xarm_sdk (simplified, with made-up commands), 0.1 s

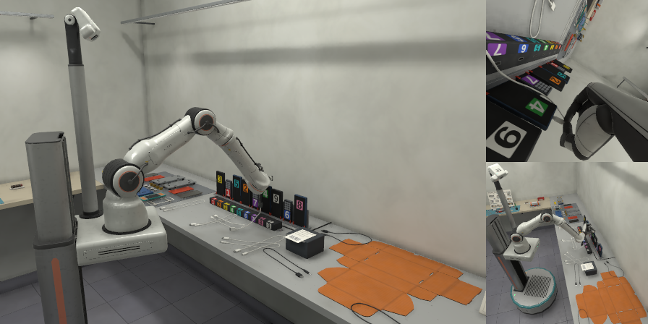R 785 402 982, 85 51 -14, -51 86 1, 0, tips 22 57 155, 27 75 157, 9 64 89, -14 61 80, -31 59 73. Base. Camera -6 -1375 1538, 34 91 -24, 94 -35 -1
arm.set_servo_cartesian([784.8, 402.4, 981.7, 175.3, 81.8, -154.0])
arm.set_gripper_position(0)
arm.move_thumb(22.4, 57.2, 155.3)
arm.move_index(26.7, 74.8, 157.5)
arm.move_middle(9.2, 64.3, 89.0)
arm.move_ring(-14.1, 60.8, 79.8)
arm.move_little(-31.3, 59.5, 72.6)
base.move(0.0, 0.0, 0.0)

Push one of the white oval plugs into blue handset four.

arm.set_servo_cartesian([782.4, 400.1, 966.6, 174.9, 81.1, -154.5])
arm.move_thumb(25.8, 66.8, 150.0)
arm.move_index(28.4, 65.2, 152.2)
arm.move_middle(9.1, 63.8, 89.7)
arm.move_ring(-14.5, 61.3, 80.2)
arm.move_little(-31.2, 59.7, 72.9)
